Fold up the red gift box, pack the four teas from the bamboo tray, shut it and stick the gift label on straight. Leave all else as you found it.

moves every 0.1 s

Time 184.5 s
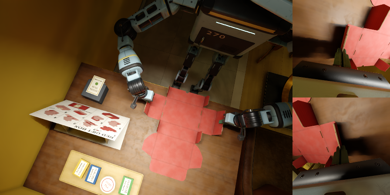C574 R506751318528596492408529526002e476694396 L612753288472596508408471526002e697683303

R513504495506499519500 L487504503494500481500
R514505495503499511500 L486505503496500489500
R515505496501499502514 L486505504499500497514
R515502496499499498511 L486502504500500502511
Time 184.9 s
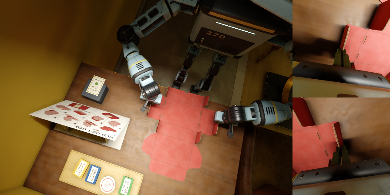C574 R512753316504600499404504527014e480695387 L606754289497600501404497527005e682681298

R512502497499500497512 L489502504501500504521
R511505497498500492500 L489504504503500508500
R513507496497500488519 L487507504504500512517
R517507495496500486500 L483508505504500514500
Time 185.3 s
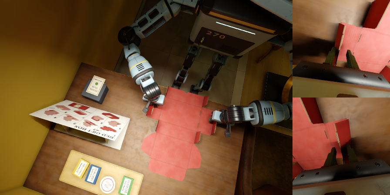C574 R517754314514599496405514527040e481697387 L601756290487599504405486527040e683684299

R519507494496500486500 L481507506504500514500
R516509495496500486500 L484508505504500514500
R511509497496500487500e500507508 L488509503504500514500
R507509498496500488500e499506509 L492509502504500512500
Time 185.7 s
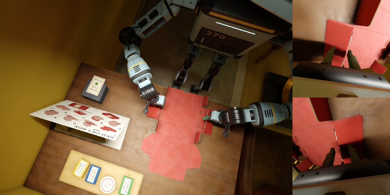C574 R524758312533594491410535525041e481701390 L595759292467594509410465525040e686689301

R505508499497500489500 L496508501503500511500
R502505500498500492500 L498505500502500508500
R498499501499500497500 L503498499501500502500
R490485503501500506500 L515481496498500490500
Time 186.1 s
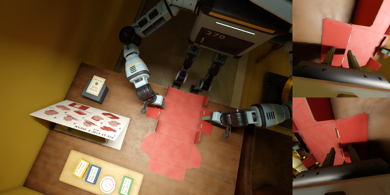C574 R525759312544589488414545524040e481703393 L594761292457589512414455524040e690692303

R483473505504500513500 L525465493494500481500
R478469506505500516500 L524456493493500481500
R478470506505500516500 L517458495495497483520
R486468504504500513500 L503469499498488486500e481475491
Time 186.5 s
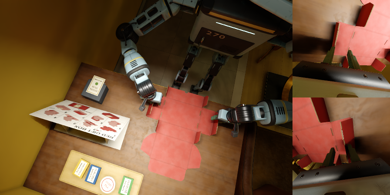C574 R516747315524597493407524526040e478695391 L603744290481598505405480525044e689679299

R496468505503500511500 L491481504499480489500
R509479511503500509500 L484494506500474491500
R521490518503500508500 L481501508500470492536
R527498521503500507500 L480503508500469493500
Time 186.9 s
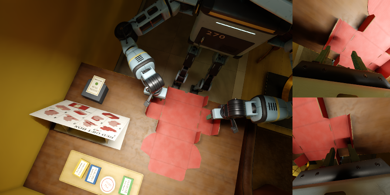C574 R519737320509600497404509527040e477691388 L597739292495600500401495488074e676676296

R529500522502500506497e503501494 L480504508500469495500
R527502524502500505500 L480506508500469497500
R524502526501500504497 L480506507500469499500
R521503530501500502500 L480507507500469501500
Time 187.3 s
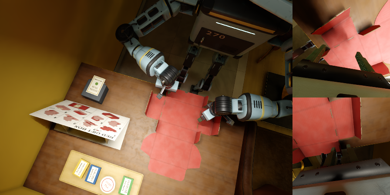C574 R531738331500600499404501527034e479692387 L588742295501600500418501443096e664678296

R518503532501500500497 L480508508500468501500
R516504533 L481508507500468501500
R515507532500500500497 L482510506500469500500
R513515528 L483515506500472500500
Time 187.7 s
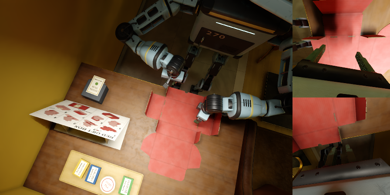C574 R538740345500600500404500527028e478695391 L579746298500600500454500411096e655682298

R510524521501500500497 L486523505500478501500
R505531511 L492535503500488501500
R502530504500499499497e502509507 L496540501
R501517501e500503504 L499525500
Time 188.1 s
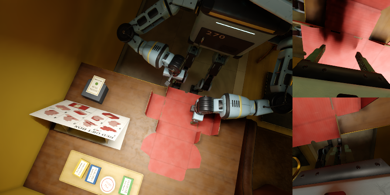C574 R541751351500600500404500527022e478700396 L575758300500600501474501404096e651690301

R500505500500500500497
hold
R500500500500500500497
hold
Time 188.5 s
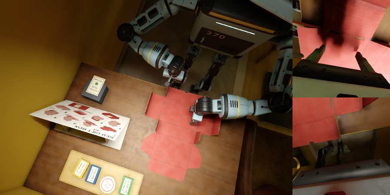C574 R541754351500600500404500527016e478700396 L575761300500600500473500404096e651691302

R500500499500500500497
R500499499
R500498500500500500497
hold
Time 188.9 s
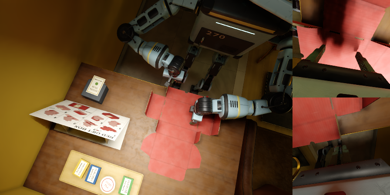C574 R541753351500600500404500527010e478700396 L575761300500600500473500404096e651691301

R500500500500500500497
hold
R500500500500500500495
R498507500 L497507500
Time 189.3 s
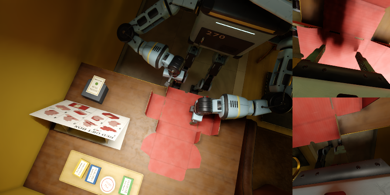C574 R541753351500600500404500527000e478700396 L575761300500600500473500404096e651691301

R495517499 L493515500
R495518499500501500500 L494519500
R497511498 L497518500
R499505498 L500512500
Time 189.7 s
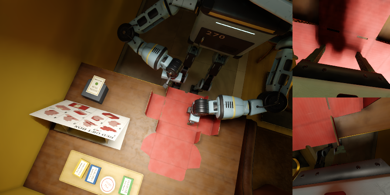C574 R539759350500600500404500527000e479702398 L573767300500600501473501404096e648694303

R499502496 L501510500
R498497494
R497491493
R497485491
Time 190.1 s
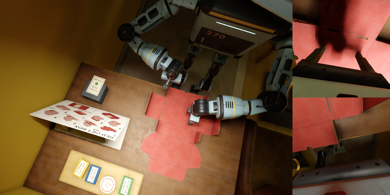C574 R538758348500600500404500527000e479701397 L573767300500600501473501404096e648694303

R496482488
R495481482
R493482478
R491485474 L501510500499501500500
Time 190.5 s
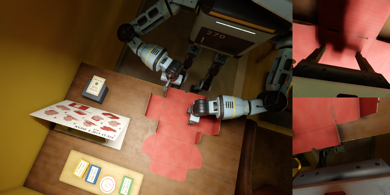C574 R537750343500600501404500527000e479698392 L573767299500600501474501404096e647694303

R490489471
R490495470
R490500470e504495486
R490506471
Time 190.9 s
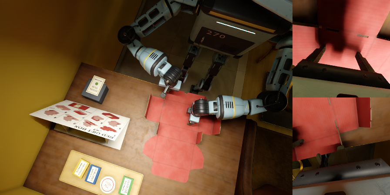C574 R534745332500600500404500528000e481695386 L573767299500600501473501404095e647694304

R490512473
R492515480 L501510501
R494515486
R495500489501499500500
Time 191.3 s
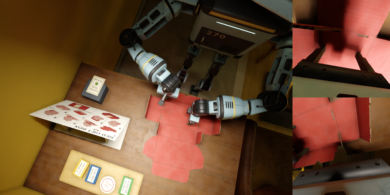C574 R531745321500600499404500528000e483695381 L573767299500600501473501404095e647694304

R494480488
R490474473498500501500
R487485457497500501500
R485496448497500501500
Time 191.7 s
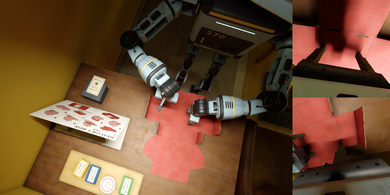C574 R528738310499600498404500527000e486691375 L573767299500600501473501404095e647694303

R483498446496500501500e517490473
R483499446495500502500e519489473
R483500446495500502500e523490471
R485506450
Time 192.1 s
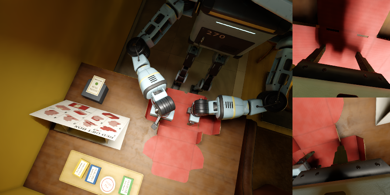C574 R522737290498600493404500527000e495687363 L573767299500600501473501404095e647694304

R486514455498500501500
R489526464
R493541478
R496541490
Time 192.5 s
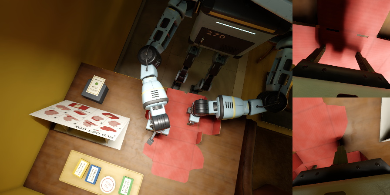C574 R517748272497600491404500528000e509688353 L573767299500600501473501404095e647694304

R498523497
hold
hold
hold
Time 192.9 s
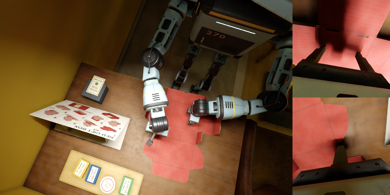C574 R516753271497599490404500528000e511690352 L573767299500600501473501404095e647694304

R503517494501496500500 L501512501
R505527489501494500500 L501514501
R505521494500496500500
R502506501
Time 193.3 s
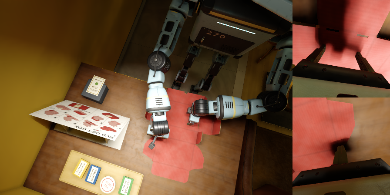C574 R518760268498599490402500522000e518691349 L573767299500600501473501404095e647694304

R499497504
R500493505499500500500
R502489507498500501500
R502486510497500501500
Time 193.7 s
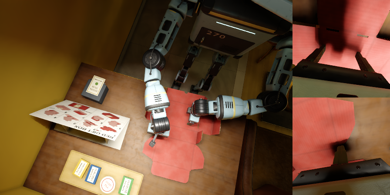C574 R519756270497599487402499522000e511692353 L573767299500600501472501404095e647694304

R503486514497500500500e473499517
R504486517497500500500e473498518
R505488521497500500500
R505490523497500500500
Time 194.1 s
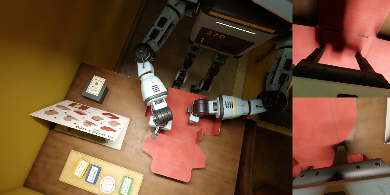C574 R520749276495598480402500522000e499692361 L573767300500600501471501404096e647694304

R506495525497500501500
R506500526497500501500
R506505526498500500500
R506510526499500500500
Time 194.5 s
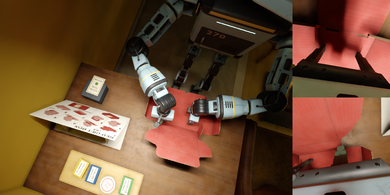C574 R522745285494596473402500521000e491693370 L573767300500600501471501404096e647694304

R505514526499501500500
R504517524500501500500
R503516518501500500500e493504512
R501514512
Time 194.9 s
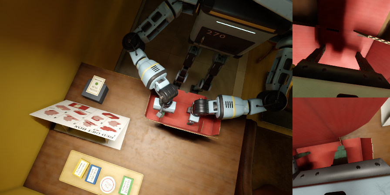C574 R525747296493595469402500521000e486695377 L573767300500600501471501404096e647694304

R499511505
hold
hold
hold
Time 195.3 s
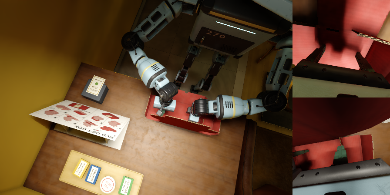C574 R525748298493595470402500521000e486695377 L573767300500600501471501404096e647694304

R497510498 L502493499499497500500
R497511499 L502471499499496500514
L503453499
L508452502500498500500
